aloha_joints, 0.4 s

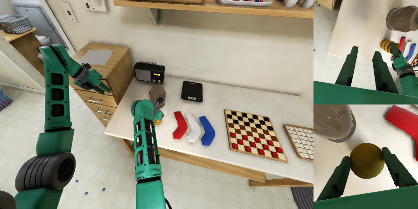R joints -51 47 26 17 136 77 23, 543 302 93, 53 10 -84, 20 -98 0, 66. L joints 49 -21 96 47 145 149 -57, 384 528 251, 37 -18 -91, 58 -73 37, 32. Torso joints 418. Base. Camera 255 50 693, 45 40 -80, 67 -74 0
[0.848, -0.370, 1.680, 0.821, 2.525, 2.592, -0.990, 0.30, -0.889, 0.821, 0.449, 0.294, 2.376, 1.345, 0.397, 0.64, 0.418, 0.000, 0.000, 0.000]

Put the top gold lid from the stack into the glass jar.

[0.848, -0.370, 1.680, 0.821, 2.525, 2.592, -0.990, 0.30, -0.889, 0.799, 0.547, 0.310, 2.352, 1.451, 0.322, 0.55, 0.418, 0.000, 0.000, 0.000]
